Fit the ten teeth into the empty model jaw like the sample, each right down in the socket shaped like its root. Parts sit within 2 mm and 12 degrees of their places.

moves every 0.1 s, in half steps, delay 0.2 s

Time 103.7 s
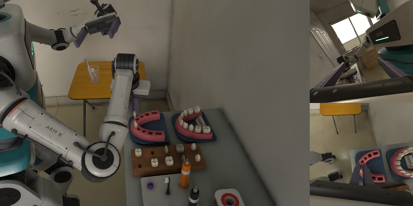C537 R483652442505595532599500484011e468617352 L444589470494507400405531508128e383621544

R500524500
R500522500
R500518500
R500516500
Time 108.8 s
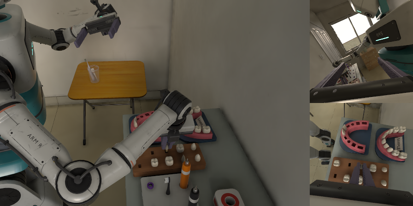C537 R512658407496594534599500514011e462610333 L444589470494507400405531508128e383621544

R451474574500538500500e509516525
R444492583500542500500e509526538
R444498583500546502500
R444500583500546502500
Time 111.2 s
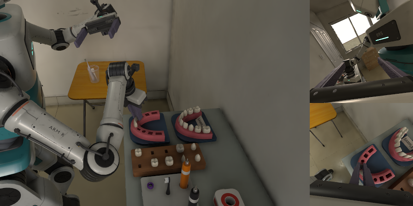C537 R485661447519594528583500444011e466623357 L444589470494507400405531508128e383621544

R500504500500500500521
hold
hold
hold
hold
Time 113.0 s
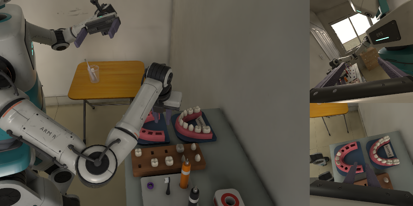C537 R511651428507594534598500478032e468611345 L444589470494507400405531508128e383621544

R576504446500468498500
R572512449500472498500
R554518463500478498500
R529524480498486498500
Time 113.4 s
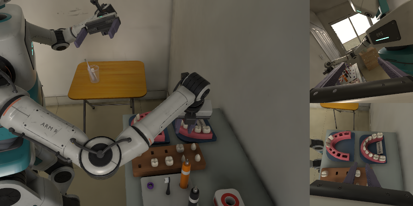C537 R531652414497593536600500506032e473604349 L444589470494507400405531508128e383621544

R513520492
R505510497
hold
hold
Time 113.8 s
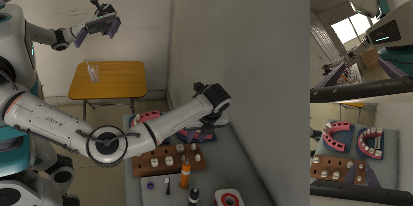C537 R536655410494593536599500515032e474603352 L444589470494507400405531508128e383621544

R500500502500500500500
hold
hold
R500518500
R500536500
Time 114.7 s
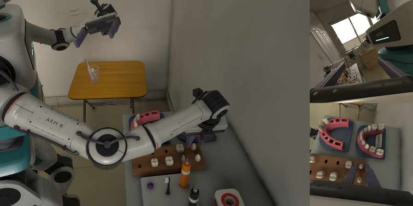C537 R537662410495593536599500515032e473606353 L444589470494507400405531508128e383621544

R500506500
hold
R500500500
hold
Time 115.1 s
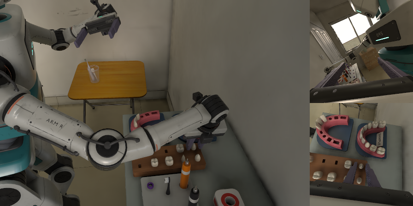C537 R537664410495593536599500515032e473606353 L444589470494507400405531508128e383621544

R500500500500500500468
hold
hold
hold
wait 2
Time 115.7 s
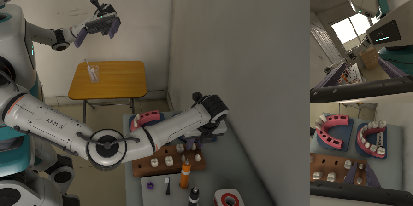C537 R537664410495593536599500515026e473607353 L444589470494507400405531508128e383621544

R500494500
R500470500
R498442502
R486424512500508500500
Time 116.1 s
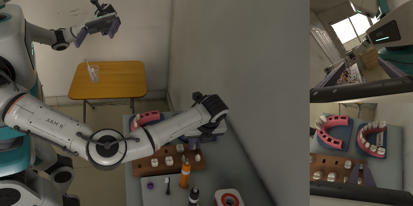C537 R537662410495593535599500515016e473606352 L444589470494507400405531508128e383621544

R470422526500518502500
R448446543500532502500e487510474
R429474559500544500500e479528473
R420494566500550502500
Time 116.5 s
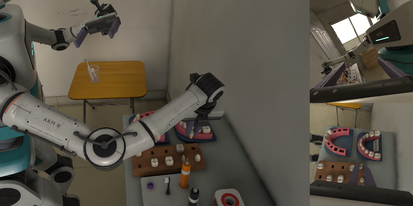C537 R532647414499593535600500504016e473603349 L444589470494507400405531508128e383621544

R418500567502550502500
R418502569502548502500
R420500568502550502500
R420500566500550502500
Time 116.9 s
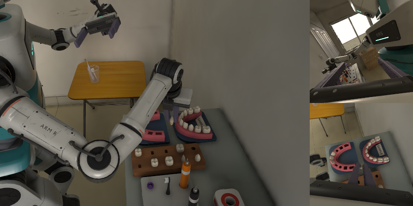C537 R515646428512594533595499468016e470608346 L444589470494507400405531508128e383621544

R420502566500550502500
R427504563502546502500
R436508556502540502500
R452514538500528502500e506504547
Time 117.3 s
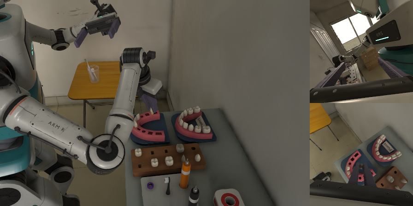C537 R498646443523593527577500436016e471613355 L444589470494507400405531508128e383621544

R473516521500518500500e505496525
R489510509
hold
hold
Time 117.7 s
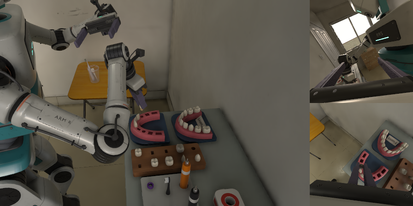C537 R489649450528593523563500422016e472615366 L444589470494507400405531508128e383621544

hold
R502520500
R502540500
R500542500
R500534500
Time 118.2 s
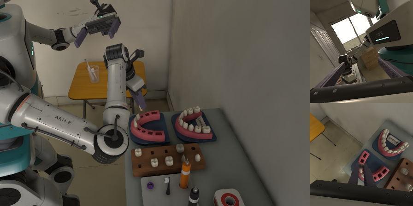C537 R489650451528593523563500422016e471616366 L444589470494507400405531508128e383621544

R500526500
R500522500
R500518498
R500514500
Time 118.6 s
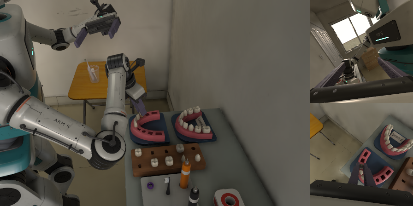C537 R489659451528593523563500422016e469619364 L444589470494507400405531508128e383621544

R500508500
hold
hold
R500504500500502500521
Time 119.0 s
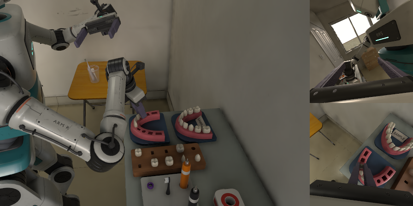C537 R489661450528593523563500422016e468620363 L444589470494507400405531508128e383621544

hold
hold
hold
hold
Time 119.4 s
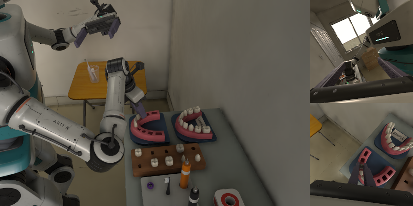C537 R489661450529593523562500422017e468620363 L444589470494507400405531508128e383621544

R498498500
R498484500
R500458500
R500448484500488500500
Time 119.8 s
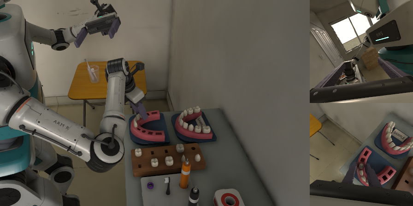C537 R489661450528593523562500422037e468620363 L444589470494507400405531508128e383621544

R498458455498470502500
R500474429498456502500
R498488415500448502500
R496498409500444502500
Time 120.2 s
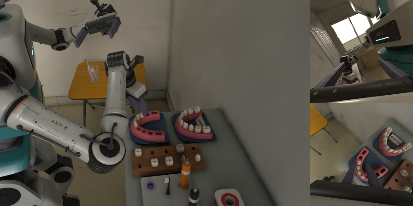C537 R489652444524594526573500432037e470616359 L444589470494507400405531508128e383621544

R497502407498442500500
R497502407498442500500
R497500407498442502500
R498504413498444502500
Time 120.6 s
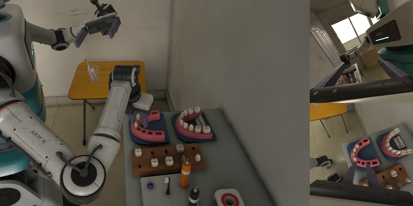C537 R488651424511594533595500469037e463609334 L444589470494507400405531508128e383621544

R498510423498450500500
R498516441498462500500
R499520465498478500500
R500518484498490500500
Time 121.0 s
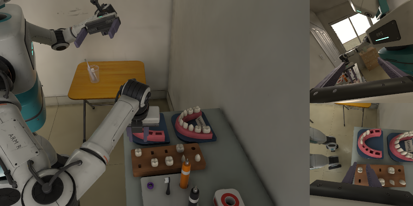C537 R487653406498594533600500507037e454600319 L444589470494507400405531508128e383621544

R499510494500496500500
hold
hold
hold
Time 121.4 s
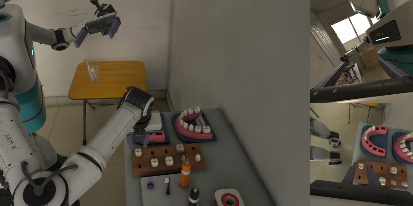C537 R487655402495594533599500515037e452599316 L444589470494507400405531508128e383621544

hold
R500520500
R500538500
R500536502
R502526500
R500518500
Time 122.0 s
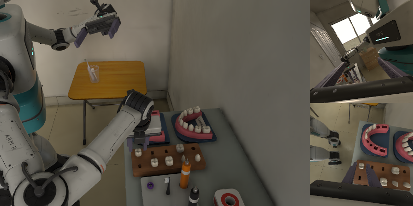C537 R487661402495594533599500515037e451600316 L444589470494507400405531508128e383621544

R500510500
R500504500
hold
hold
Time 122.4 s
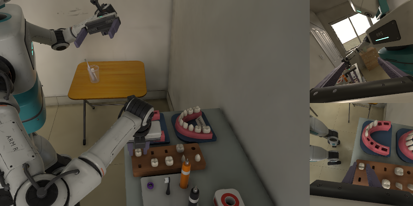C537 R487664402495594533599500514037e451601316 L444589470494507400405531508128e383621544

R500500500500500500463
hold
hold
hold
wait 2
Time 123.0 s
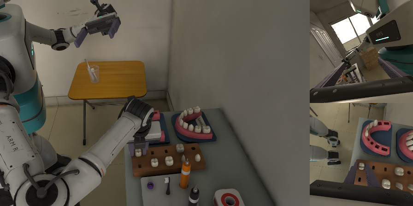C537 R487664402495594533599500514022e451601316 L444589470494507400405531508128e383621544

R500496500
R500470500
R502442502
R502426514498510500500
R504424531498522500500
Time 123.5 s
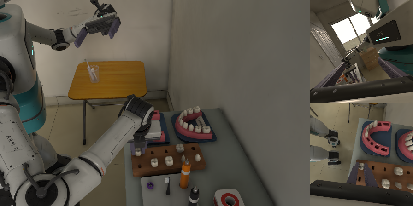C537 R487661402495594533599500514021e451601316 L444589470494507400405531508128e383621544

R507446555500538500500
R512474576500552500500
R513492585500560500500
R512498586500562500500
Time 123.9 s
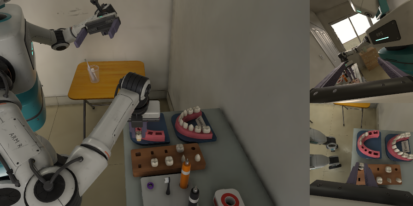C537 R488647409501594533600500498021e457600321 L444589470494507400405531508128e383621544

R511500584502560500500
R513500585502560500500
R513500585500560500500
R511502584500560500500
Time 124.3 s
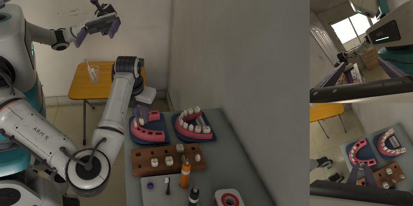C537 R491646428515595529589500454021e467607339 L444589470494507400405531508128e383621544

R509504578500558498500
R509506570500552498500e518488591
R507512549502536500500e512482560
R506516529502520500500e502498531
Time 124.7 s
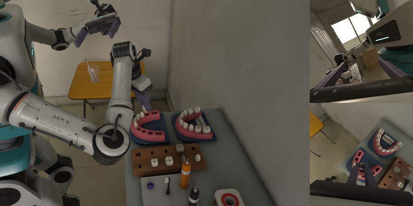C537 R493646446526595519560500420021e473611364 L444589470494507400405531508128e383621544

R502510512502508500500
hold
hold
R500500498500500500500
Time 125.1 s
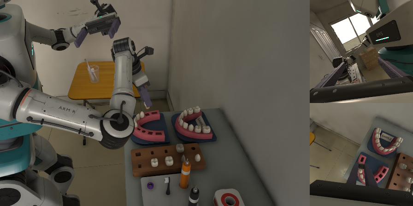C537 R495649454529594514544500410021e475609373 L444589470494507400405531508128e383621544

hold
hold
R498522500
R498540500
R500542500
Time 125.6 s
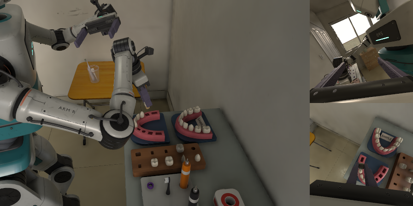C537 R495649454530594515544500410021e475609373 L444589470494507400405531508128e383621544

R500532500
R500526500
R500522500
R500518500
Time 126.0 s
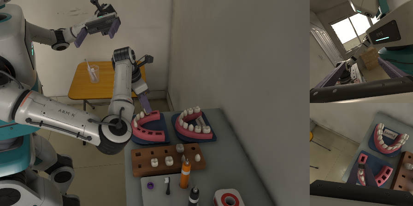C537 R495657454530594514544500410021e473612372 L444589470494507400405531508128e383621544

R500516500
R500510500
hold
hold
